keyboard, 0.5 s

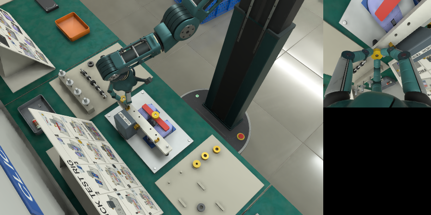R -119 959 601, -6 99 -8, -56 -10 -82, 22, tips 0 -19 151, 16 9 151, -17 10 151. Base. Camera 1051, 3 86 50, 100 -3 0

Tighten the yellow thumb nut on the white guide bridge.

> e61 x15
